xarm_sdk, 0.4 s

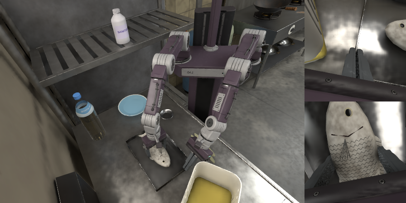R 558 -262 26, 0 0 -100, 70 -72 0, 85. L 621 -100 27, 40 -41 -82, -71 -70 0, 2. Camera 1000 -101 834, -69 -22 -69, -20 97 -11
right.set_servo_cartesian([557.8, -262.1, 25.9, 180.0, -0.1, 44.3])
right.set_gripper_position(655)
left.set_servo_cartesian([621.4, -100.3, 26.5, 179.7, -35.1, -45.0])
left.set_gripper_position(19)

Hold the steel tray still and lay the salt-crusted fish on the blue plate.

right.set_servo_cartesian([512.9, -293.4, 73.5, 180.1, 0.1, 37.7])
right.set_gripper_position(626)
left.set_servo_cartesian([621.2, -100.2, 26.2, 179.6, -35.2, -44.8])
left.set_gripper_position(3)
